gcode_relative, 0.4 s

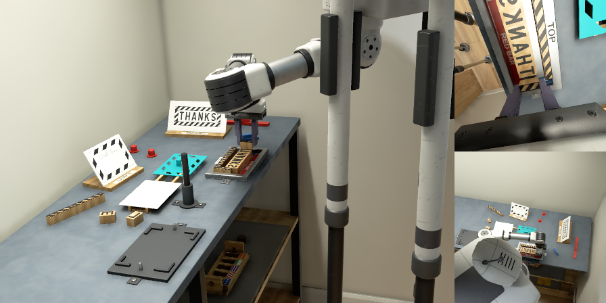R 532 139 49, 0 0 -100, 77 64 0, 35. Base. Camera -885 1020 681, 81 -46 -37, -52 -85 -6

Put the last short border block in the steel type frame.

G91 G1 X-1.0 Y0.7 Z-10.3 A0.0 B0.0 C-0.3 S22.8
